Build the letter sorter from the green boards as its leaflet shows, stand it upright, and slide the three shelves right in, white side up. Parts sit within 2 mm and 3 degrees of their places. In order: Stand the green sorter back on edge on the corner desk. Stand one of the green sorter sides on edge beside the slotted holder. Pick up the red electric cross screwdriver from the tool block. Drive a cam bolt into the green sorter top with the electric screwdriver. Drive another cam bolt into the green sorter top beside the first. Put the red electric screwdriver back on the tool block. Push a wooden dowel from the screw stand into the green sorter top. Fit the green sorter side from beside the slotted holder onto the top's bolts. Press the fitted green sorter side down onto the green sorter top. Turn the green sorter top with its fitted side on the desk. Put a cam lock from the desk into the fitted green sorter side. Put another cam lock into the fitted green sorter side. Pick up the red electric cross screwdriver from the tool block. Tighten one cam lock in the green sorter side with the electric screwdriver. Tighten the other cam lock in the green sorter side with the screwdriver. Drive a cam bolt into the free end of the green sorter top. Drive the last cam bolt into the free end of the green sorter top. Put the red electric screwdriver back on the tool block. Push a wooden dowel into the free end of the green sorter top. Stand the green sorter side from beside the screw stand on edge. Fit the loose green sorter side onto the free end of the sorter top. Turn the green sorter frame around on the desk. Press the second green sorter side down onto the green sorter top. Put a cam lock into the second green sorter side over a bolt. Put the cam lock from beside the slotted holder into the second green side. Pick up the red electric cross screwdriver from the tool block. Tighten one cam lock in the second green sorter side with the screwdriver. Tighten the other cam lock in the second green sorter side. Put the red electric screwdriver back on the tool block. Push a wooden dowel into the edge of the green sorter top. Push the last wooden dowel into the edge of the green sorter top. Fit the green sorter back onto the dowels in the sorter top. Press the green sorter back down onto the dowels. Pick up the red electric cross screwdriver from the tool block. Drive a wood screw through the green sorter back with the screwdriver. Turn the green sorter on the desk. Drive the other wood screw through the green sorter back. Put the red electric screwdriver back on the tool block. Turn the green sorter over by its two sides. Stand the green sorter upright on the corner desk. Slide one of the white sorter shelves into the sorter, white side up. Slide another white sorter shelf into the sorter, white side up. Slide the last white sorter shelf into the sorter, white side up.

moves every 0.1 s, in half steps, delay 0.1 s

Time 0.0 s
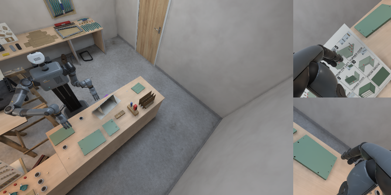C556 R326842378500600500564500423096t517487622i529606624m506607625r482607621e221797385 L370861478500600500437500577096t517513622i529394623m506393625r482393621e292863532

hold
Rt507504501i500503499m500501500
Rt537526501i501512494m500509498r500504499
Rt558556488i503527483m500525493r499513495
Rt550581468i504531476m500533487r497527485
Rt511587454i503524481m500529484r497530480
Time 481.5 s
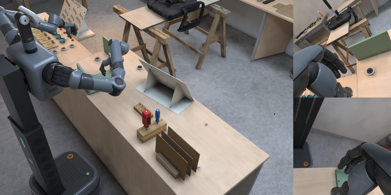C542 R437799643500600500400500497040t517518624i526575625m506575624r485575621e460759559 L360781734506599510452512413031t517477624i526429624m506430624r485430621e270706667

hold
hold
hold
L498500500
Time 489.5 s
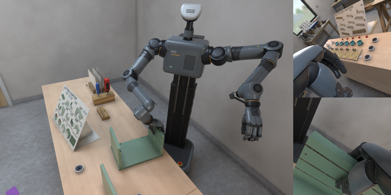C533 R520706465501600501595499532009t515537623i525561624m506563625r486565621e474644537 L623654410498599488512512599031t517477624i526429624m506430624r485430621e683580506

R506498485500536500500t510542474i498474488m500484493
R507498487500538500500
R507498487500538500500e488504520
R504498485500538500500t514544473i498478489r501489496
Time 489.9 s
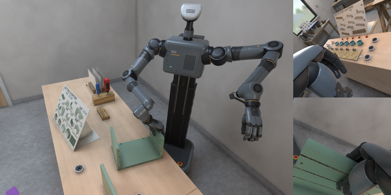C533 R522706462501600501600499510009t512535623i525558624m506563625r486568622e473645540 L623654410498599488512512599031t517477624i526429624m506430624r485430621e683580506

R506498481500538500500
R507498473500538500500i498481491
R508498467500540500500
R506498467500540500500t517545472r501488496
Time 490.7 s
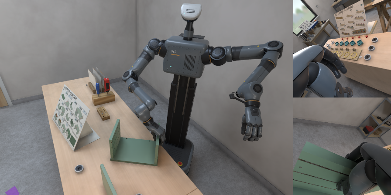C533 R523706448501600500589499455009t512535623i524558624m506563625r485569621e475648541 L623654410498599488512512599031t517477624i526429624m506430624r485430621e683580506

R494498466500540500500t517545472i498480490r500490497
R490500467498540500500
R486500467498538500500
R484500470500538500500
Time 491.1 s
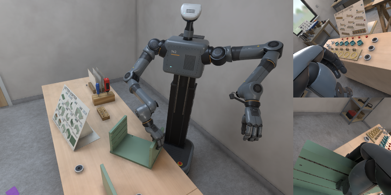C533 R521706441501600500574499432010t513535623i525558624m506563625r485569621e477650541 L623654410498599488512512599031t517477624i526429624m506430624r485430621e682580506

R483500472500538500500
R481500472500538500500
R477500473500540502500t518545471
R475500475500540502500
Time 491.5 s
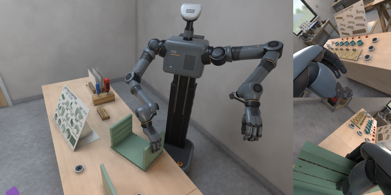C533 R517706434501600500553500415010t513534623i524558624m506563625r485569621e480651540 L623654410498599488512512599031t517477624i526429624m506430624r485430621e683580506

R473500477500540500500
R471500479498540500500
R470500481498540502500
R468502484500540502500t514544472i498477489r500493498
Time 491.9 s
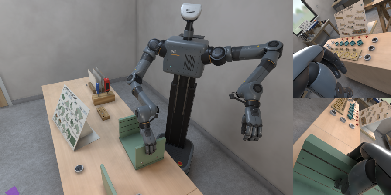C533 R510706429501600499528499404010t518535623i525561624m506562625r486565620e483653540 L623654410498599488512512599031t517477624i526429624m506430624r485430621e682580506

R464504486500538500500
R462508488498538500500i498475488
R461510493498538500500
R457510495500538502500
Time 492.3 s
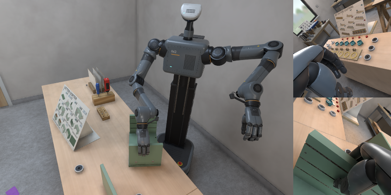C533 R503706426502600498501498400009t520535623i525561624m506562624r486563619e486655540 L624654410498599488512512599031t517477624i526429624m506430624r485430621e683580506

R457510497502538502500
R458510499502538502500e506504499
R456510503502538502500
R457510507502538502500t510544472
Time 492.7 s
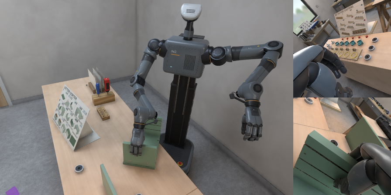C533 R494706425501600498474498403009t519535623i525561624m506562624r486563620e487656540 L624654410498599488512512599031t517477624i526429624m506430624r485430621e683580506

R457510511502538500500
R457510513502538500500
R457510515502538502500
R460510519502538502500
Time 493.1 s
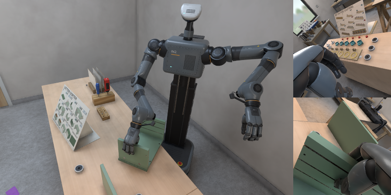C533 R485706427500600497450498414009t518535623i525560624m506562624r486564620e489657541 L624654410498599488512512599031t517477624i526429624m506430624r485430621e683580506

R460510521502538500500
R460510523502540500500
R461510527502540502500
R465510530504538500500
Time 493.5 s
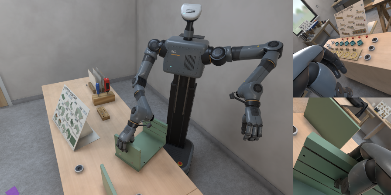C533 R477706432499600497428497430009t518535623i525560624m506562624r486564620e490659542 L624654410498599488512512599031t517477624i526429624m506430624r485430621e683580506

R466510532504538500500
R468510534502538500500
R468510536502538500500
R470510538504538500500
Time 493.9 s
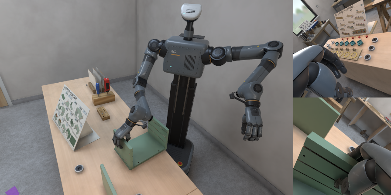C533 R471706437499600497414498449009t518535623i525560624m506562624r486565620e491660543 L624654410498599488512512599031t517477624i526429624m506430624r485430621e683580506

R476510537504534500500t511543473m500485492r500495499
R482510532502524500500
R487510524502506500500e490504517
R491510513504484500500
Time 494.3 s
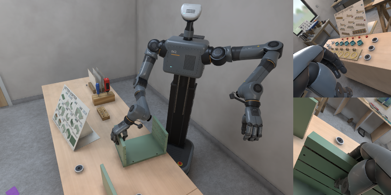C533 R466706444499600497406498465009t518536623i525561624m506562624r486564620e491661546 L624654410498599488512512599031t517477624i526429624m506430624r485430621e683580506

R497510506504474500500
R496510504502474500500
R496510504502482500500
Ri498473487r500497500
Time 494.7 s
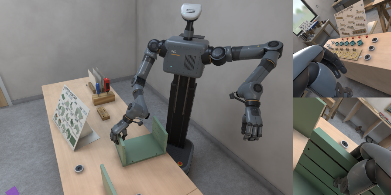C533 R466706445499600497414497449009t521536623i525562624m506561623r486560619e488662550 L624654410498599488512512599031t517477624i526429624m506430624r485430621e683580506

R498510502
Rt506542474r500497500
hold
R498510502502494500500r500496499
R498510504502484500500
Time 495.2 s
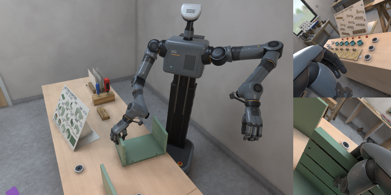C533 R466706445498600497415497448009t521536623i525562624m506560623r486558620e488662550 L624654410498599488512512599031t517477624i526429624m506430624r485430621e683580506

R498510504504476498500
R498510504504470500500
R498510504502468500500t504542474i498471486m500488494r500498499
R498510504502466500500
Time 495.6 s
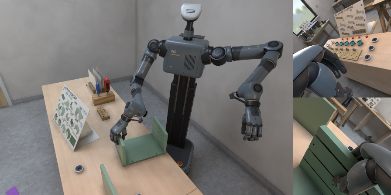C533 R465706445499600497427497432008t524537622i525564625m506558623r487555619e484662554 L624654410498599488512512599031t517477624i526429624m506430624r485430621e682580506

R500510504502474500500t501541475m500491495r500498500
R500510504
R500512504504502498500
R502514504504518500500t498541476i497469486m500493497r500498500
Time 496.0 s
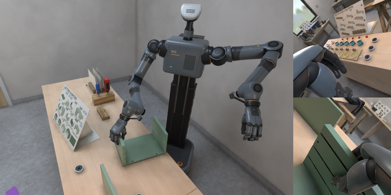C533 R465706445499600497432497427007t525537622i525564625m506557622r487553619e483662556 L624654410498599488512512599031t517477624i526429624m506430624r485430621e682580506

R502516504504526500500
R500518504504528500500
R500518504504526500500t500540476m500490496r500497499
R498520504504522500500
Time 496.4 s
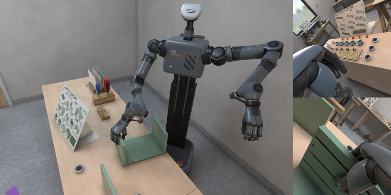C533 R466706445498600497420497441008t521537623i525563625m506560623r487555620e486662553 L624654410498599488512512599031t517477624i526429624m506430624r485430621e683580506

R498520504504514500500t501541476m500489495r501493497
R499520506504506498500 L496500498
R497520508504502498500i498472487
hold
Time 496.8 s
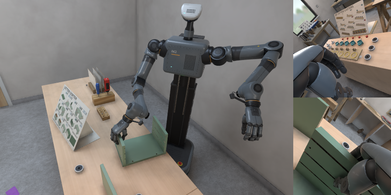C533 R466706445498600497415497448009t520536623i525562624m506560623r487557620e488662550 L624654410498599488512512599031t517477624i526429624m506430624r485430621e683580506

L496500498
R498502498500500500500
hold
Rt501542475i498473487m500490495
hold
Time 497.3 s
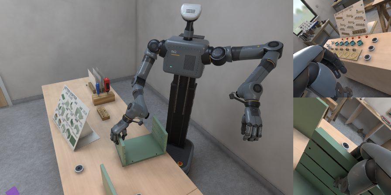C533 R466706444498600497415497448009t519536623i525562624m506560623r487557620e489662550 L623654410498599488512512599031t517477624i526429624m506430624r485430621e682580506

R500500500500500500500
hold
Rr501491496
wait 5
Rt501541476m500490496r501490495
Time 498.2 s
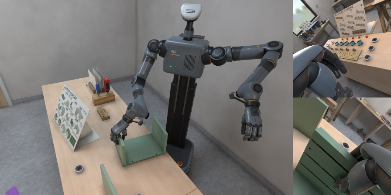C533 R466706444498600497414497448009t518536623i525562624m506560623r487557620e489662550 L623654410498599488512512599031t517477624i526429624m506430624r485430621e682580506

Rt499527488i499483494m500494498r501494497 L496500502
Rt500505499i500497500m500499500r500499500 L491502505500502500500
Rt500499500i500501500m500501500r500501500 L483504508500506500500
Rt500499500i500501500m500501500r500501500 L473506511500508500500
Rt499499499i500502499m500502499r500502500 L466508516500508500500
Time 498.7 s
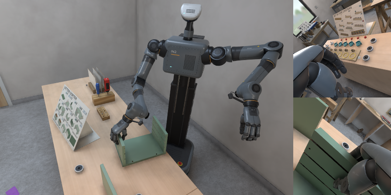C533 R466706444498600497415496448013t519533624i525564625m506561624r486558621e489662550 L621655411498599488515512598031t517477624i526429624m506430624r485430621e682581505

Rt499499499i500502499m500503499r500503500 L456510519500510500500
R500496502502500500500t499491500i501507500m500508500r499509500 L450512522500512500500
R499488506504500498500t499485500i501511500m500511501r499512500 L445512525500514500500
R499470508t499489500i501508500m500508501r499511500 L441514527500516500500
